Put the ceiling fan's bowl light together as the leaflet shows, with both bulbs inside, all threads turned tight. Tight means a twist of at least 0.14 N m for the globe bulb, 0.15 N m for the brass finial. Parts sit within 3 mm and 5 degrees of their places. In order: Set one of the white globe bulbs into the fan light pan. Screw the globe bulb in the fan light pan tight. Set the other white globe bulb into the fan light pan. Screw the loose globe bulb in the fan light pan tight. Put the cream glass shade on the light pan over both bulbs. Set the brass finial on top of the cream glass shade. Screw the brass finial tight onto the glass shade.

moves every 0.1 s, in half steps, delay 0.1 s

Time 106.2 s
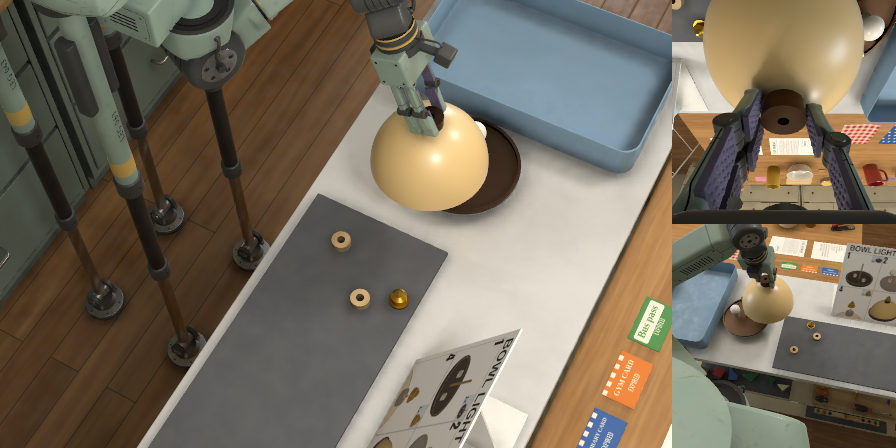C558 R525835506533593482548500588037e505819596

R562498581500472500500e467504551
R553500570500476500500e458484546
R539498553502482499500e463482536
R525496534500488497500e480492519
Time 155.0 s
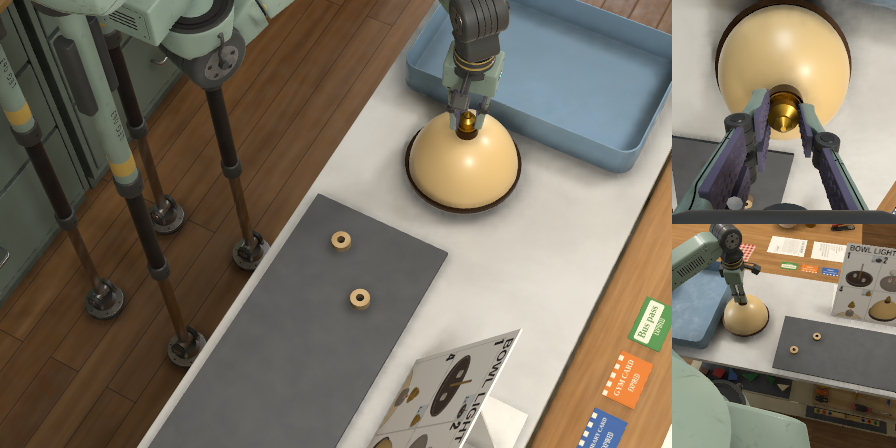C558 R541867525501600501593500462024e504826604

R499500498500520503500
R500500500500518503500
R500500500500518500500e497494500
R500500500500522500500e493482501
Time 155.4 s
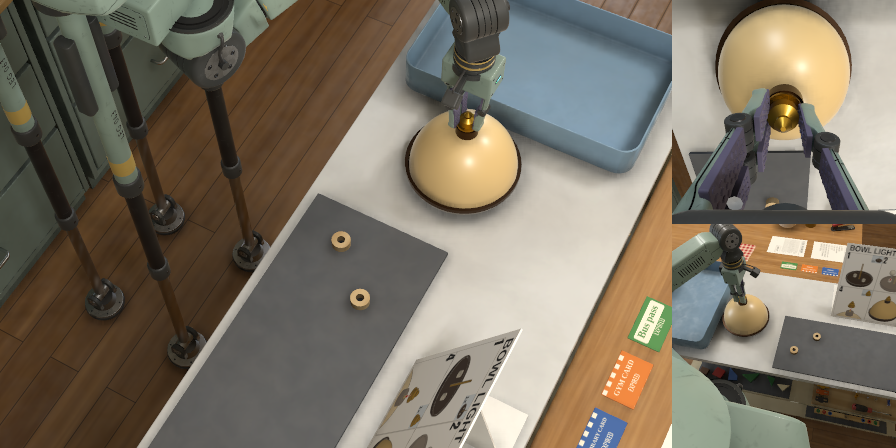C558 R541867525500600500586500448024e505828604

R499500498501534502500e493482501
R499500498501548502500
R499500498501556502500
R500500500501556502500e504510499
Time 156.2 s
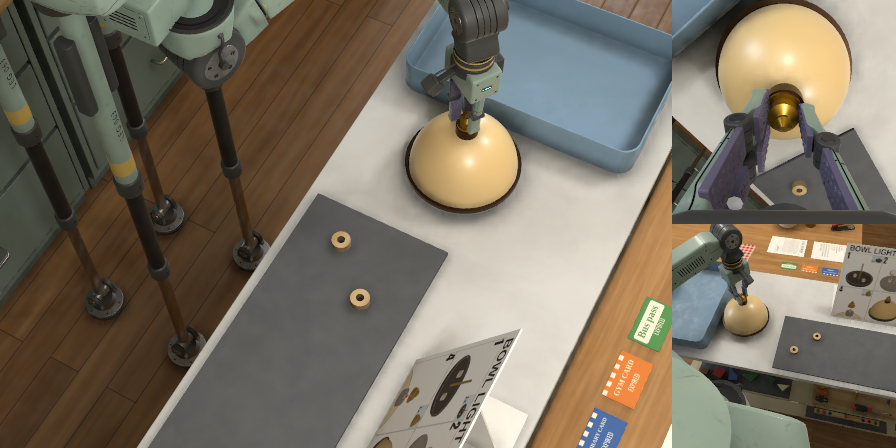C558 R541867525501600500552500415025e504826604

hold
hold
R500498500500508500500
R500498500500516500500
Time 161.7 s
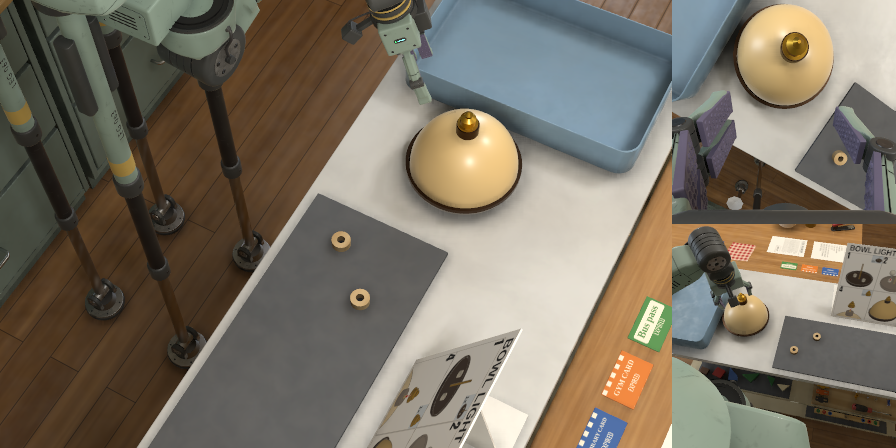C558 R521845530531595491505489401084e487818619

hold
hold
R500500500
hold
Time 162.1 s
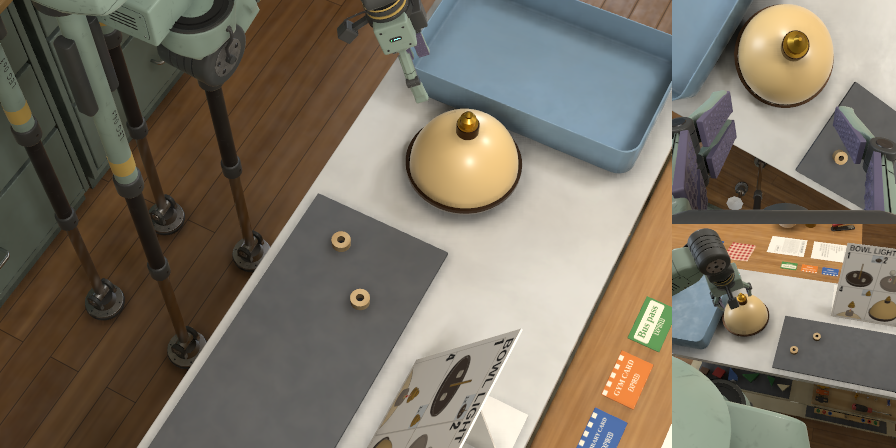C558 R520845530532594491505489401084e486818619

hold
hold
hold
hold
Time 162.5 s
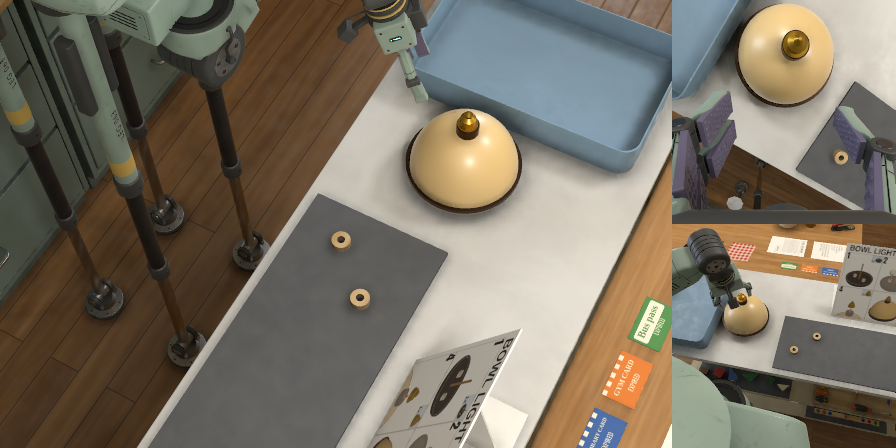C558 R520845531531595491505489401084e486818619

hold
hold
hold
hold
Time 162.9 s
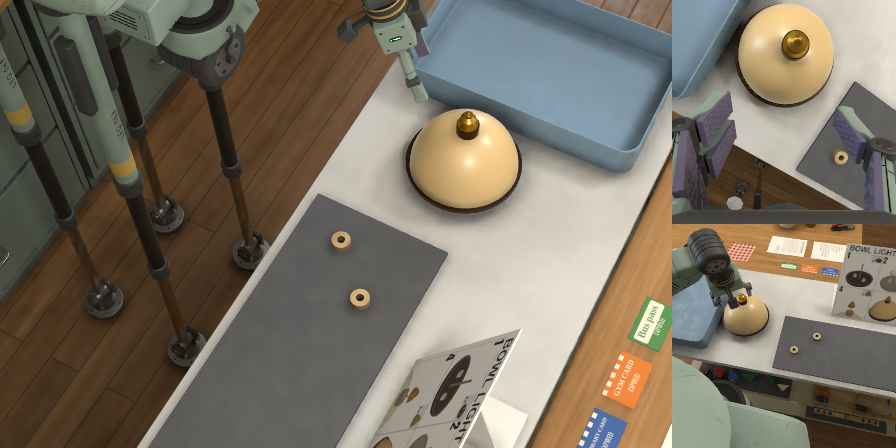C558 R520845531531595491505489401084e486818619

done
